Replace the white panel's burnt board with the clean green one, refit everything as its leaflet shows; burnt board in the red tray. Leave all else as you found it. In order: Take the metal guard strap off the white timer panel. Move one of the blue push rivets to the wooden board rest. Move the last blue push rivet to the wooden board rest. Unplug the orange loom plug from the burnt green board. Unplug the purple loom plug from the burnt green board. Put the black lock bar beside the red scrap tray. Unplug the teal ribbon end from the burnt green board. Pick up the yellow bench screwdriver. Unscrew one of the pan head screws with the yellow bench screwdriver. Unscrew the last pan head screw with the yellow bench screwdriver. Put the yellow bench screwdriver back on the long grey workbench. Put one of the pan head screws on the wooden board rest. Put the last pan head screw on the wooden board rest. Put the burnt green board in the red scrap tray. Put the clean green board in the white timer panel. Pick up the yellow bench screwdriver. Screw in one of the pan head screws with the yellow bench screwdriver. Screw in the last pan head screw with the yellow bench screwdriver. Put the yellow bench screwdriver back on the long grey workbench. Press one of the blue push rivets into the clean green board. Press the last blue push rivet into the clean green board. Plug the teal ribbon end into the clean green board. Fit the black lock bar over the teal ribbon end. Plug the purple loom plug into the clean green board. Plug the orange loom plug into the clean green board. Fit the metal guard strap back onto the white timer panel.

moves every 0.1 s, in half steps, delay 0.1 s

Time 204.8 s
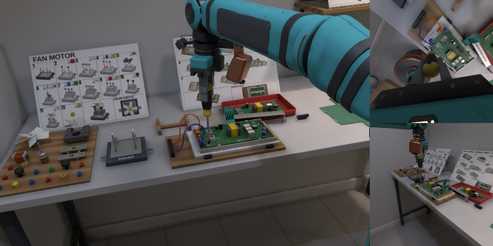C530 R509592442497600501543500590031

R502500499
R502492499
R502486499500494500500
R502484499502456499500
R501488498502412499500
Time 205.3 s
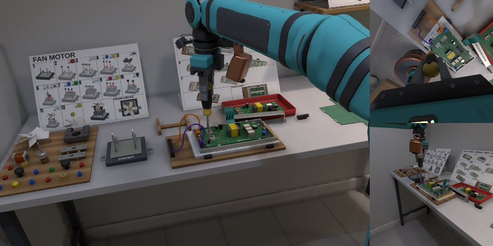C530 R509591442497600501541501591031

R501494498502378499500
R502496499500366500500
R502496499500364500500
R500496500500364500500
R499496498501364502500
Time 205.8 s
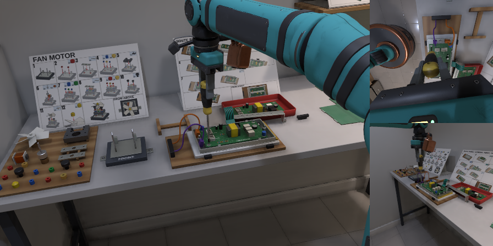C530 R509590443498600498455501589031

R499496498501364502500
R501498498501364502500
R501498498502364501500
R501498498502364499500
R501496496502364499500
